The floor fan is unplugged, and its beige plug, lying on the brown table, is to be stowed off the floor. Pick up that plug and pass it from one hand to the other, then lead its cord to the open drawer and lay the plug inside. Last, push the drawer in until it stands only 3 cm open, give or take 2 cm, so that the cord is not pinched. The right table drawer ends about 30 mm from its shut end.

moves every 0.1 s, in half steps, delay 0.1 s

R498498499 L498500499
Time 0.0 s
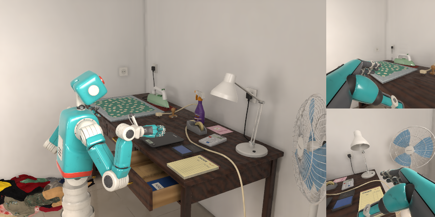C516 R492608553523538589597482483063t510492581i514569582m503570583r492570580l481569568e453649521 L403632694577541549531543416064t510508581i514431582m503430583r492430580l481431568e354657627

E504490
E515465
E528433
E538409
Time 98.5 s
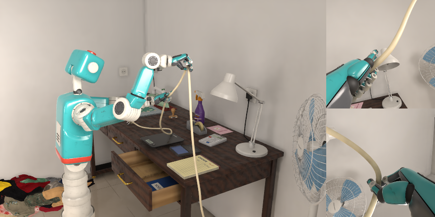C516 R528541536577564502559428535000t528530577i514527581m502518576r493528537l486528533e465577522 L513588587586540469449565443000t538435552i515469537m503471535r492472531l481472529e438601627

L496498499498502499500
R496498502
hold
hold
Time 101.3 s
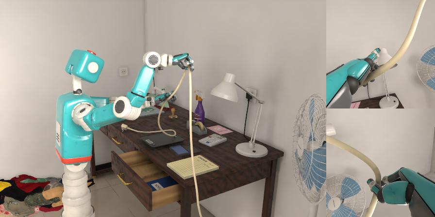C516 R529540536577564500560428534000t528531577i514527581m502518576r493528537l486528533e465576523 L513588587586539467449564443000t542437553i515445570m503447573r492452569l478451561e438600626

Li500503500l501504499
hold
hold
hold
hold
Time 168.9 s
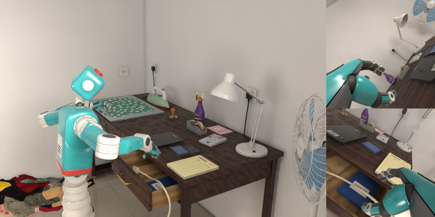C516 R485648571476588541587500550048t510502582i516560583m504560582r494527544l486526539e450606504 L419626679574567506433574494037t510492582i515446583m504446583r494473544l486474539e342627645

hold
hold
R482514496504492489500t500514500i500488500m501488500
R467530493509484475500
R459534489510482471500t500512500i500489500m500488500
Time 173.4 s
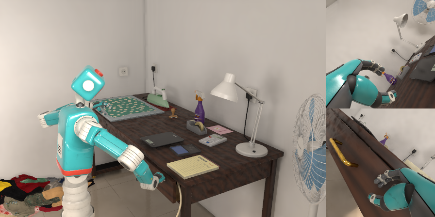C516 R493687583506583556547449572023t509515582i516547583m504549583r494527543l486526539e468627523 L419626679574567506433574494037t510492582i515446583m504446583r494473544l486474539e342627645

R445468468m500503500
R441464467m500497501
R443464470
R461476480
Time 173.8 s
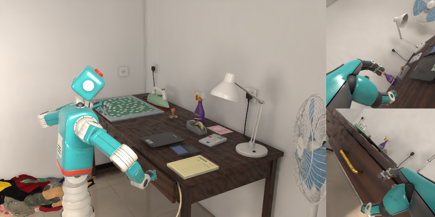C516 R483681577506583556548449572052t509500582i516561583m504563582r494527543l486526539e461622513 L419626679574567506433574494037t510492582i515446583m504446583r494473544l486474539e342627645

Rm500499500
hold
R498500500
hold
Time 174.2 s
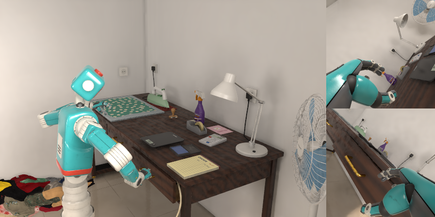C516 R478678575506583556548449572051t509500582i516561583m504562583r494527543l486526539e458619510 L419626679574567506433574494037t510492582i515446583m504446583r494473544l486474539e342627645

hold
hold
hold
hold
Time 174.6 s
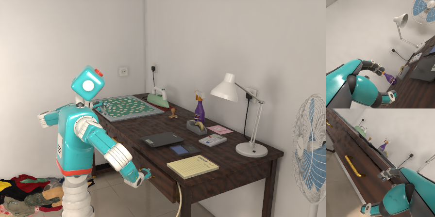C516 R478678575506583556548449572051t509500582i516561583m504561583r494527543l486526539e458619509 L419626679574567506433574494037t510492582i515446583m504446583r494473544l486474539e342627645

hold
hold
hold
hold
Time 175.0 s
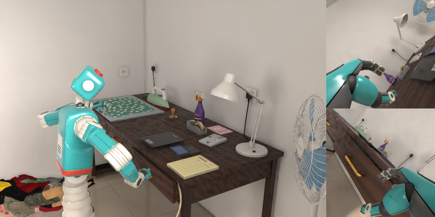C516 R478678575506583556548449572051t509500582i516561583m504561583r494527543l486526539e458619510 L419626679574567506433574494037t510492582i515446583m504446583r494473544l486474539e342627645

done
